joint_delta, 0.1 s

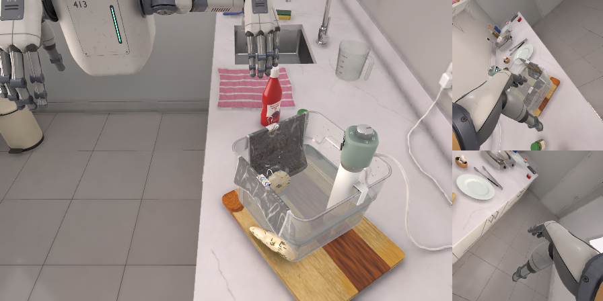R joints 113 9 -77 73 -107 96 -119, 512 23 428, 0 0 -100, 100 0 0, 96, tips 15 -12 123, 21 106 124, 4 106 125, -13 107 122, -28 104 102. L joints -54 71 94 120 92 -92 11, 307 401 341, 0 0 -100, -100 0 0, 96, tips 15 12 123, 21 -106 124, 4 -106 125, -13 -107 122, -28 -104 102. Torso joints 667. Camera 1025 299 730, -72 3 -69, 7 100 -2

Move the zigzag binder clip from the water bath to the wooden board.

R495503497509498497506500 L486465464525480545489500 T525
